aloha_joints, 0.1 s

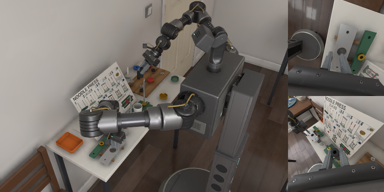R joints 109 42 -107 127 -37 -10 -67, 507 -95 288, 35 61 -71, 87 -50 0, 20. L joints 96 45 -123 121 -63 -10 75, 417 310 70, 0 0 -100, 100 4 0, 24. Torso joints 743. Base. Camera -260 1092 1322, 40 -64 -66, -85 -53 -1
[1.682, 0.784, -2.142, 2.117, -1.103, -0.178, 1.303, 0.22, 1.899, 0.739, -1.871, 2.220, -0.652, -0.176, -1.171, 0.18, 0.743, 0.000, 0.000, 0.000]

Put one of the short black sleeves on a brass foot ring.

[1.681, 0.784, -2.142, 2.117, -1.102, -0.178, 1.303, 0.22, 1.896, 0.749, -1.870, 2.272, -0.658, -0.213, -1.148, 0.08, 0.743, 0.000, 0.000, 0.000]
